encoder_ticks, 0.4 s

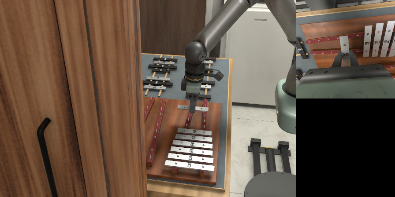R joints -19 32 23 97 -15 54 46, 470 312 962, 0 0 -100, -3 100 0, 24. Torso joints 514. Base. Camera 351 1443 1714, 21 -82 -53, -97 -23 -3
1833,2409,2310,3157,1878,2660,2575,24,514,0,0,2048

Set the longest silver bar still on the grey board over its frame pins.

1767,2451,2302,3132,1863,2644,2637,21,514,0,0,2048
